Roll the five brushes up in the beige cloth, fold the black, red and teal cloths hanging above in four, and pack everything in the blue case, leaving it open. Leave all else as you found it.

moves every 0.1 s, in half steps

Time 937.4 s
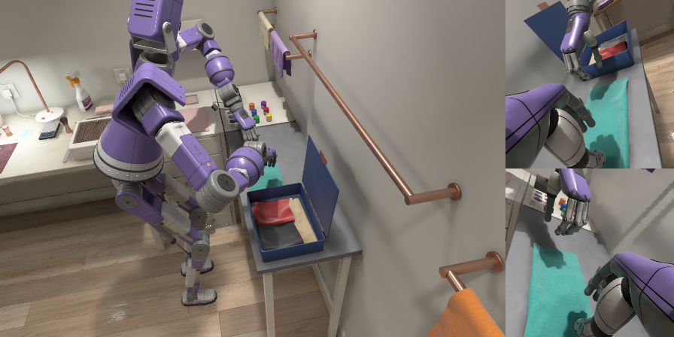C541 R498740521502599510538490592036t515522624i521572625m504573625r488573622e466677425 L479738565504600493436508576036t515479625i521428625m504428625r487428621e436649642

R526492509490470511500e559462532 L509492505507526515500
R524494509490470511500 L509494505506522513500e572430460
R520494509491472512500 L507494505505516510500e550452467
R516496508492476510500 L503498503504510508500e526476482
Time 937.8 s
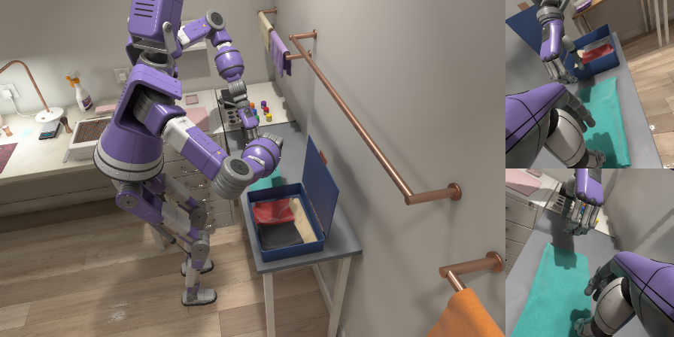C541 R503739522492600502516500599036t515522624i521572625m504573625r488573622e476670432 L481737567494600498449499586036t515479625i521428625m504428625r487428621e449635635

R512494507494482506500 L500498500503506503500
R507498505496490505500
hold
hold
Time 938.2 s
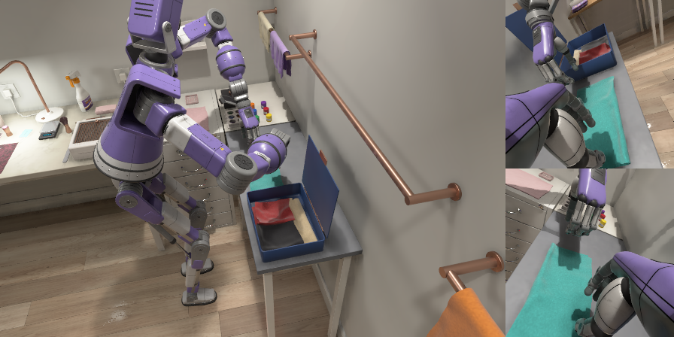C541 R505738523489599499510502599036t515522624i521572625m504573625r488573622e479670435 L481737567493600499451497587036t515479625i521428625m504428625r487428621e451634634

hold
R501502503500496500500 L501502496500504500500
R502504505500492500500 L501506492501508498500
R505508510501486498500 L502510484499514496500
R505512515503482499500 L502514477500520494500
